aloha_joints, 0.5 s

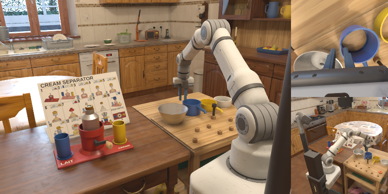R joints 26 48 75 0 58 5, 645 -284 108, -1 1 -100, -52 -86 -1, 19. Torso joints 486. Base. Camera -256 676 582, 75 -57 -33, -61 -79 -3
[0.454, 0.830, 1.310, 0.008, 1.012, 0.084, 0.18, 0.486, 0.000, 0.000, 0.000]

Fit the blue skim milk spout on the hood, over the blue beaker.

[0.454, 0.857, 1.331, -0.003, 0.966, 0.091, 0.18, 0.486, 0.000, 0.000, 0.000]
